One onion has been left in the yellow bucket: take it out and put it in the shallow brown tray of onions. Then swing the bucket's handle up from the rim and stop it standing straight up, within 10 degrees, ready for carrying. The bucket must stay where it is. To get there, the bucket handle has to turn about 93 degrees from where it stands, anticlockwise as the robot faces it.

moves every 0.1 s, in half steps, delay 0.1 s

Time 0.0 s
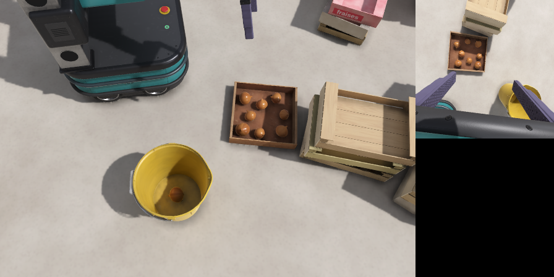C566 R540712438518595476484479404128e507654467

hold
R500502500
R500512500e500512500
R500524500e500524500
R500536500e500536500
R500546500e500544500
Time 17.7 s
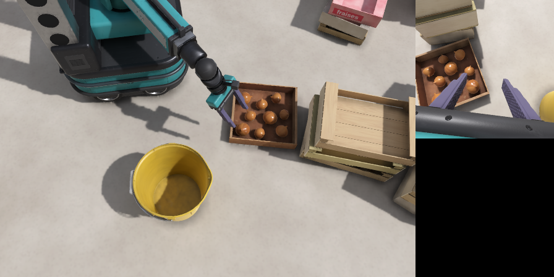C566 R535802402546587481443512419080e489740437

R414460443508514499500
R413464446507514497500
R411468446506516498500
R407472448505516496500
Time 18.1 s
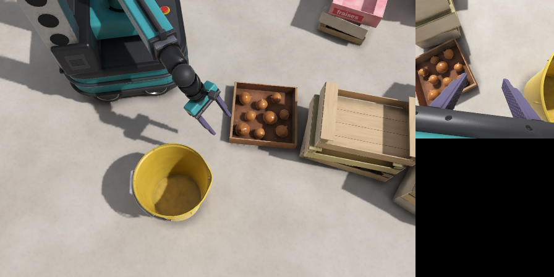C566 R517793390546587481435518426080e475733426

R405476448504518494500
R403480449502518495500
R404482451502520495500
R402486452502520493500
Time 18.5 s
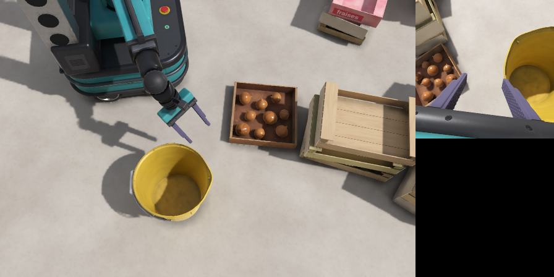C566 R496788379547586478427523436080e458729419

R400492452501520491500
R399496455499522492500
R399496455499524492500
R400498457496522491500
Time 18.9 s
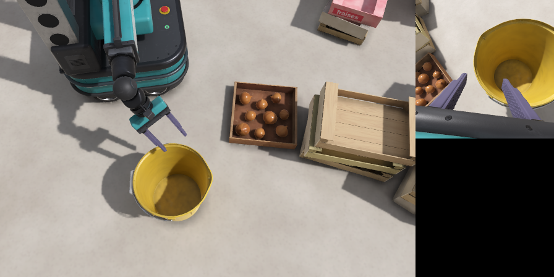C566 R475786369549582471420529448080e439729414

R401500459497522493500
R408498462497520493500
R430498469498516494500
R451500478499510496500
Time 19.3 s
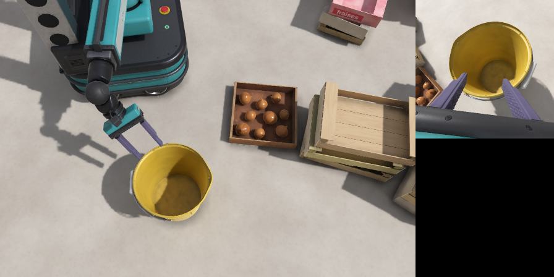C566 R454786360549579462415534460080e422731412

R474500488
R492500497500502500500
hold
hold
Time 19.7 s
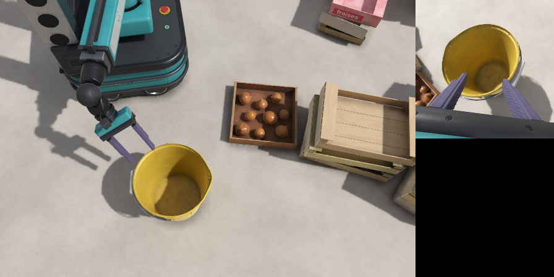C566 R450786358549578461414535463080e416731410

R483500494499504498460
R464500484499508496460
R441502475498512494460
R428504470499514492500
